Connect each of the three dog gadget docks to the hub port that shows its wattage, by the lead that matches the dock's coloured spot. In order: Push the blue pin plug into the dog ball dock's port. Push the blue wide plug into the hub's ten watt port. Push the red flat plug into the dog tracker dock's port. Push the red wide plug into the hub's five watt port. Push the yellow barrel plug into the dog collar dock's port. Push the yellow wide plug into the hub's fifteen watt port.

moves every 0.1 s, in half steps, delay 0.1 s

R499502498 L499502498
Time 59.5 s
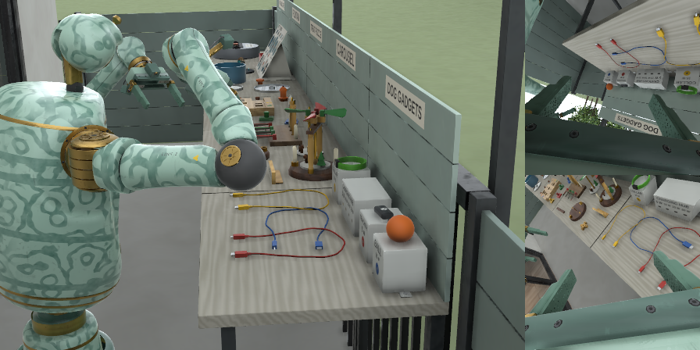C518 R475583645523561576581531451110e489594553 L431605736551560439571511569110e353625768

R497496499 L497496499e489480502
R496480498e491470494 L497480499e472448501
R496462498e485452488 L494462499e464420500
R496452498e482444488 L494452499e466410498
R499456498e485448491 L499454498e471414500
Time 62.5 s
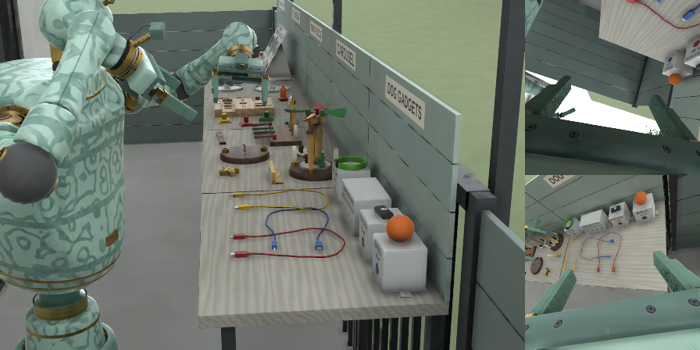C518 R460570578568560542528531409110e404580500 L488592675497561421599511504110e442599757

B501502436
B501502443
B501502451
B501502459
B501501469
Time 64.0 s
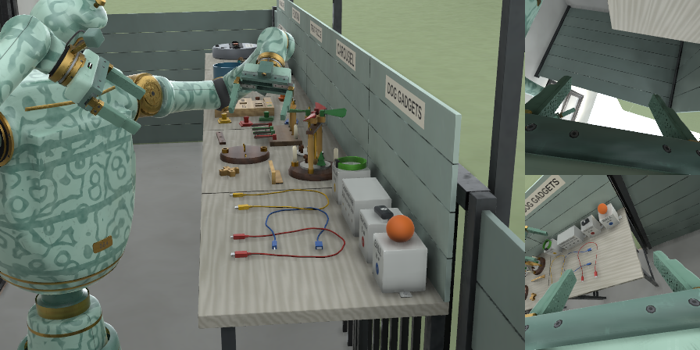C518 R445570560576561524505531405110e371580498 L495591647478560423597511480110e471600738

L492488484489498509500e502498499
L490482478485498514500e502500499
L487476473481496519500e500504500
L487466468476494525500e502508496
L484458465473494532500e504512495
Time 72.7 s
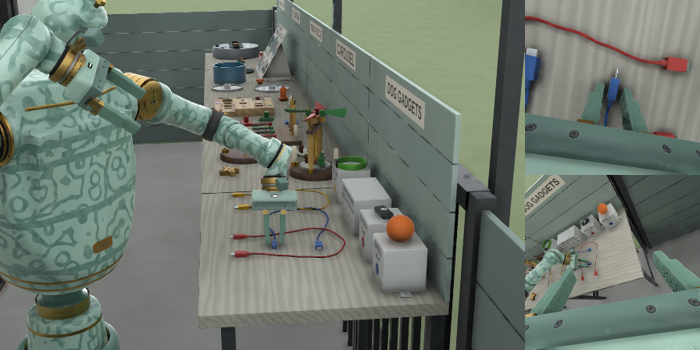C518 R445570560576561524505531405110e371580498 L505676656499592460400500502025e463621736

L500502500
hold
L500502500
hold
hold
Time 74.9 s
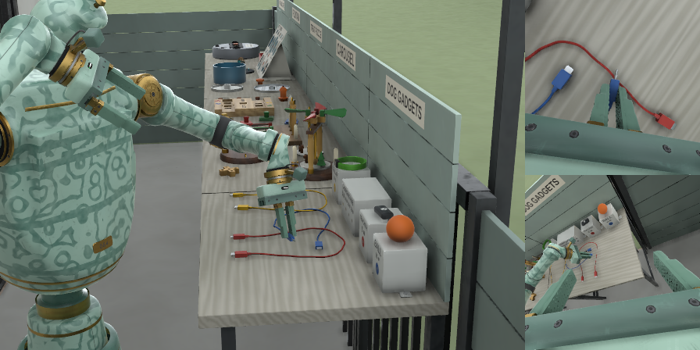C518 R445570560576561524505531405110e371580498 L516666643519592465412500453011e471625726

L532500460500462500500
L532502460500462500500e520532442
L530504462502460499500
L530504459501460497500
L530504459501462497500
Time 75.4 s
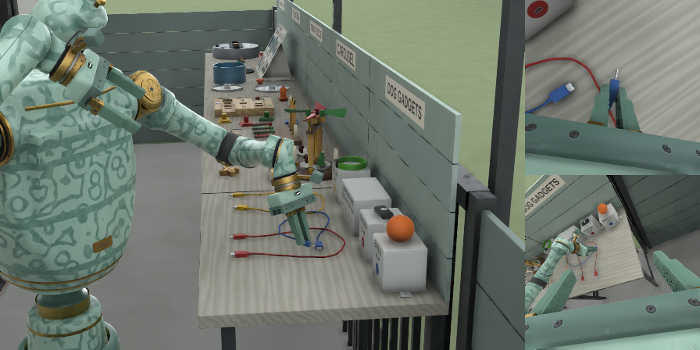C518 R445570560576561524505531405110e371580498 L524666632530592475435500424011e477633710

L532504460499462498500
L530504462500462500500
L530502462500462500500
L530502459501462497500
L530504459501460497500
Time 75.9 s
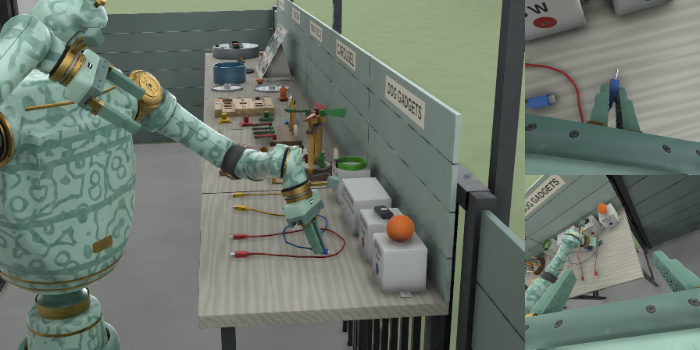C518 R445570560576561524505531405110e371580498 L533667622536592487465500406011e482636692

L532504460501460497500
L534504464499462498500
L538506471499464498500
L538508478500466500500
L533508488500474500500
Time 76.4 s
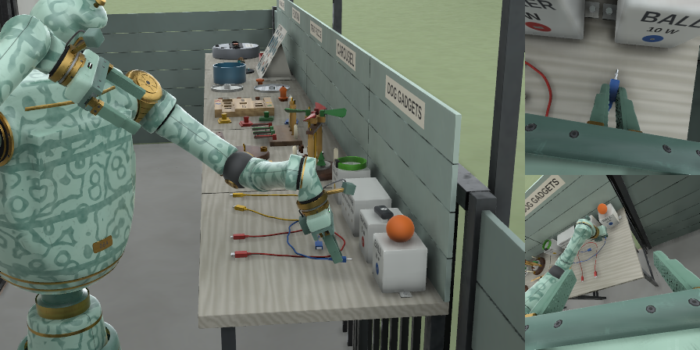C518 R445570560576561524505531405110e371580498 L542668613539592500500500400011e485635674

L525508498499484498500
L514506503
L504502502500498500500
hold
hold
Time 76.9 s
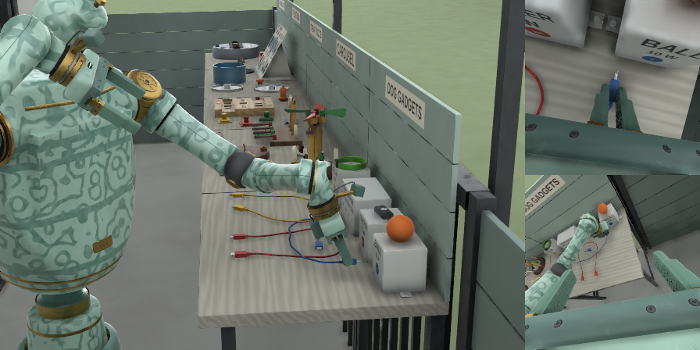C518 R445570560576561524505531405110e371580498 L546668612539592503507500400011e485634671

L504502488
L509502477
L512500466501500497500
L514500462
L513500465
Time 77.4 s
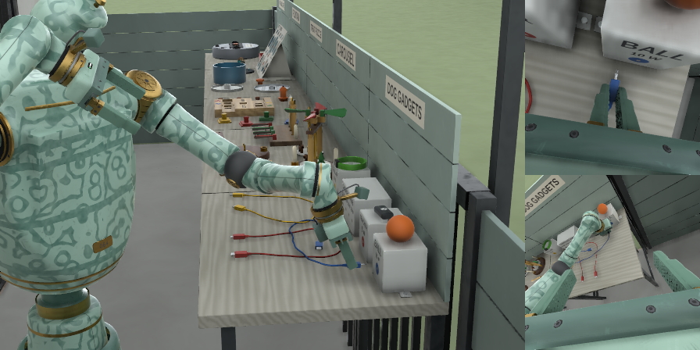C518 R445570560576561524505531405110e371580498 L548668606540592504507501400011e486631664

L511500474
L511502483
L509502492
L509500499
L510500501
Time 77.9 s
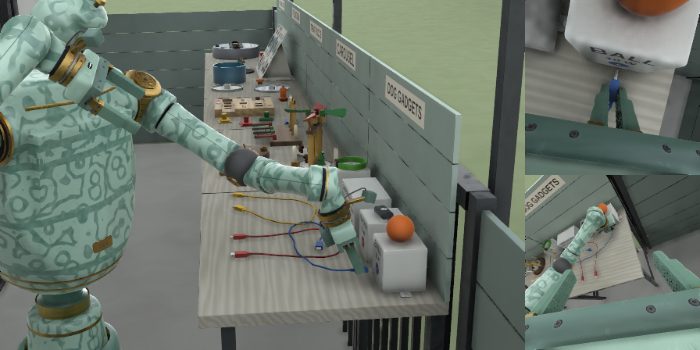C518 R445570560576561524505531405110e371580498 L551668602540592503507501400011e487628659

L510502501
L510502501
L513502501
L516502502
L517502501
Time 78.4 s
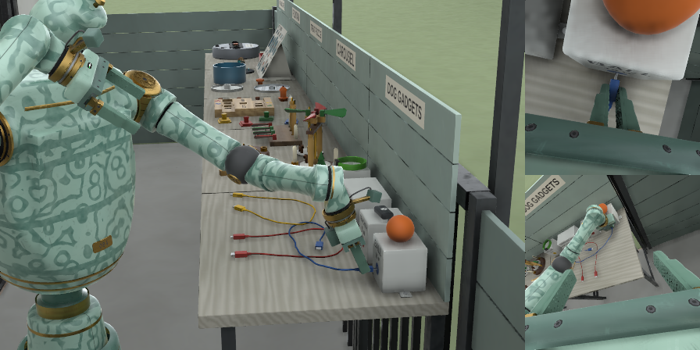C518 R445570560576560524505531405110e371580498 L554668602539592503507501400011e487626657

L520502501499500498500
L523502502
L525502503
hold
L518502502
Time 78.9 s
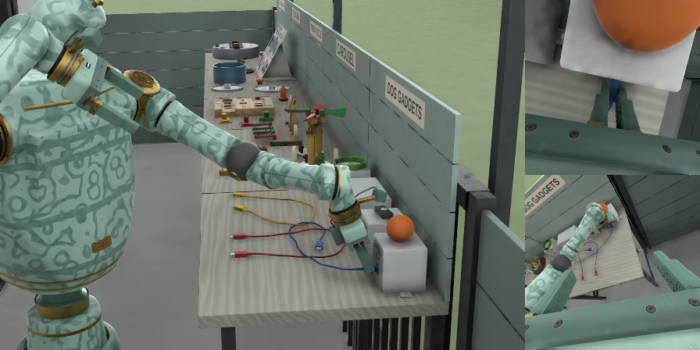C518 R444569560576560524505531405110e371580498 L556668602538592503507501400011e488624655

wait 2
L510502501501500497500
L502502499500500500513
L500502500
L498504501
hold
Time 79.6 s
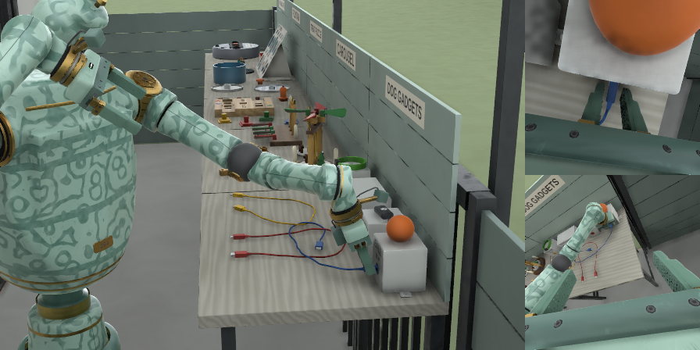C518 R445570560576561524505531405110e372580498 L556668602538593503507501400024e488624656

L497498499
L493490500500502500500
L486478500500508500500
L477472501500518500500
L469472503500530500500
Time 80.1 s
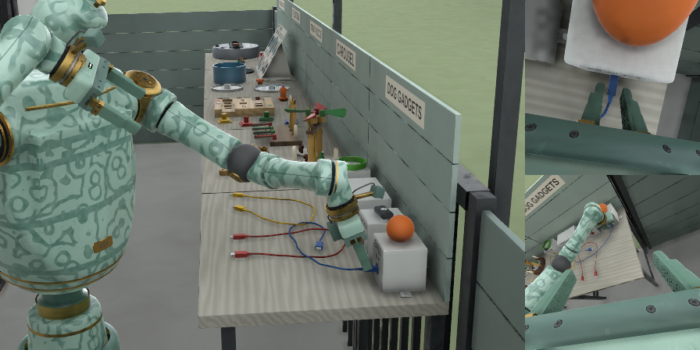C518 R445570560576561524505531405110e371580498 L553664602538592501500501400024e488626659

L469482515500536500500
L475490528501538502503
L480496539499540503500
L483498544499540503500
L484502549499538503500e503502574
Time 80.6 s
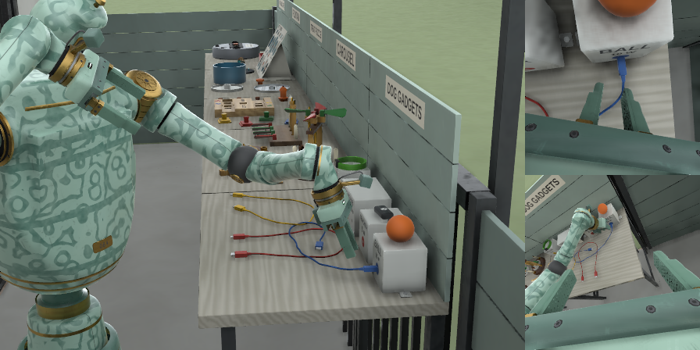C518 R445570560576561524505531405110e371580498 L547660610536592488466501406027e487631675

L485502550499538503500
L485502550501540502500
L487502549498540501503
L486502548498538501500
L485502550499538503500
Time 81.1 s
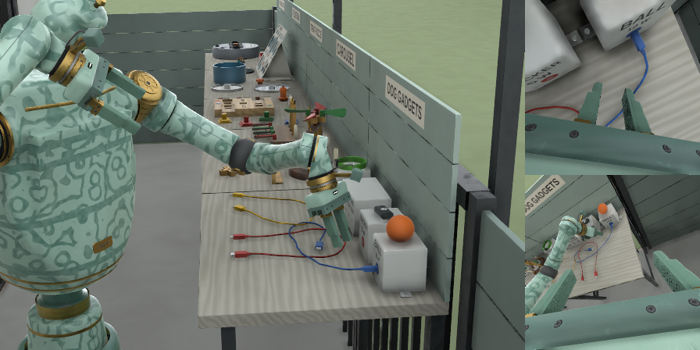C518 R445570560576561524505531405110e371580498 L543660623530592475435501424030e486631694

L485502550501538502500
L485502550501538502500
L484502549499538503500
L486502548498538501503
L485502550500540500500
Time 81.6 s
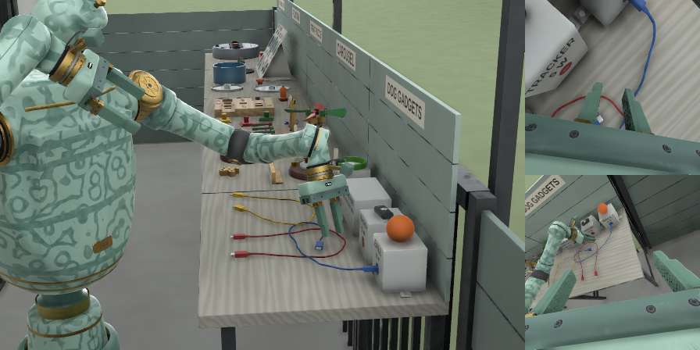C518 R445570560576561524505531405110e371580498 L539660636519593467412501452030e482628708

L484502549501540502504
L486504548499540503500
L487510546498538501500e487494528
L488516544500538500500e487498520
L487522539501538502500
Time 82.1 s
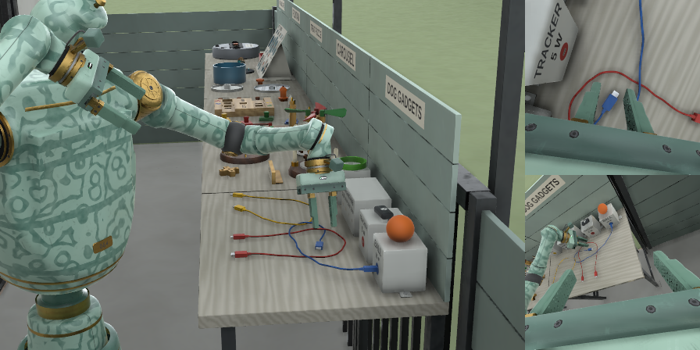C518 R445570560576561524505531405110e371580498 L535662649506593463401501486034e478626717

L488528534501538502500
L491532530500534500500
L493526522500526500500
L494518513500516500500
L497510507500508500500
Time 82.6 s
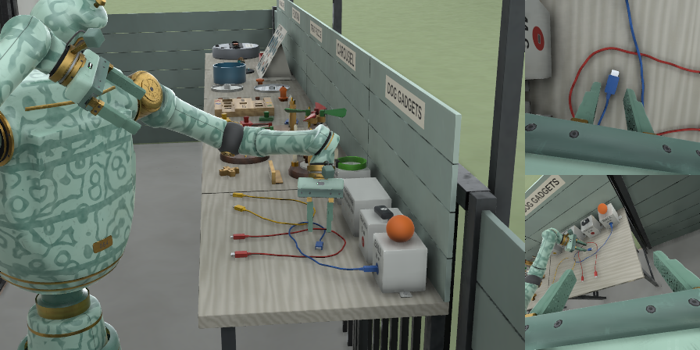C518 R445570560576561524505531405110e371580498 L533668655495593463401500513034e477626718

hold
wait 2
L499504498
L501508497
L502510499
L500510500500502500500
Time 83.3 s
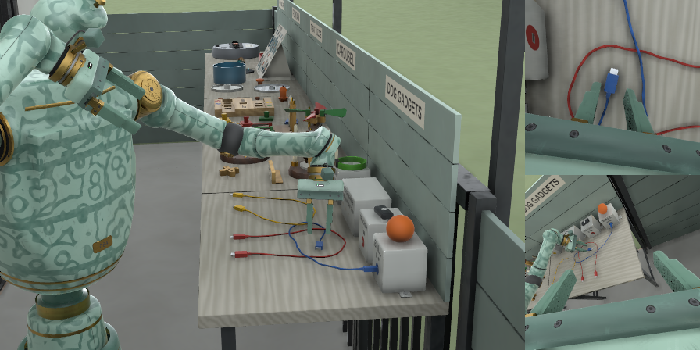C518 R445570560576561524505531405110e371580498 L533670655495593463401500514034e477627718

L500510500500502500497
L500512500
L500512500
L500512500
L501510497500502500500
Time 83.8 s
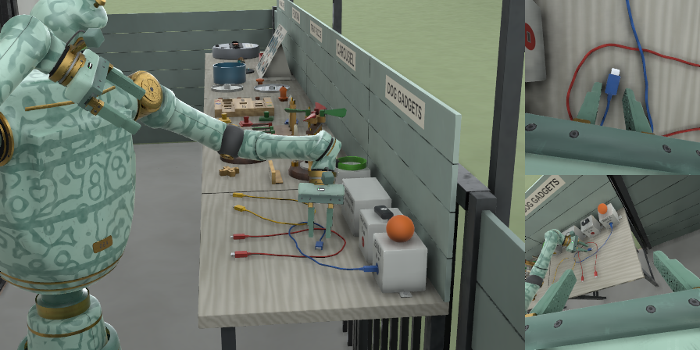C518 R445570560576561524505531405110e371580498 L533672655495593463401500515031e477628717

L500510496
L498512497
L498512497
L498512497
L500512496
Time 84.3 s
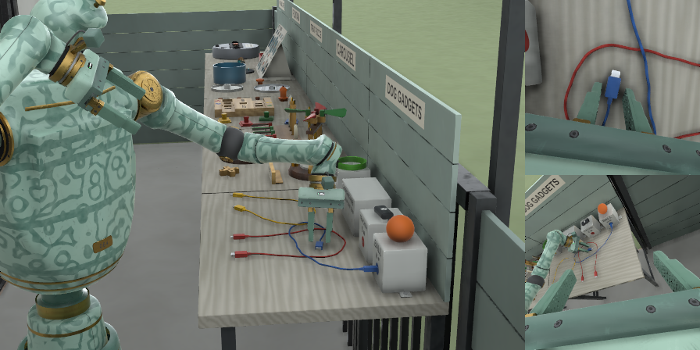C518 R445570560576561524505531405110e371580498 L533675654494593463401500516031e476630716

L498512497
L498512497
L498512497
L500502500
hold
